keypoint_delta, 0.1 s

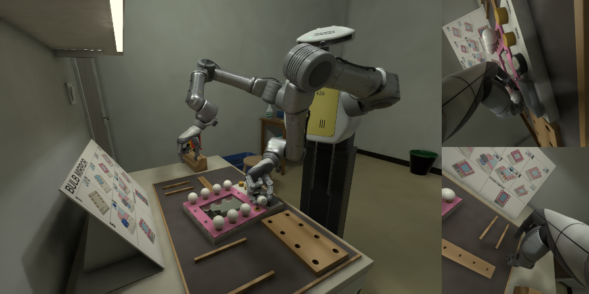R -155 306 837, 0 100 0, -90 0 -43, 25, tips 14 22 134, 16 79 135, 7 47 80, -11 43 71. L 121 370 586, 6 46 -89, 99 -16 -2, 13, tips 15 -30 133, 21 -71 135, 7 -47 75, -11 -43 67. Base. Camera 426, -1 29 96, 100 5 0

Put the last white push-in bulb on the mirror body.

R500500500504500502496500498t500499500i500500500m500500500r500500500 L500482498489511504514506503t502477492i500524491m500500497r500500497 B500500500
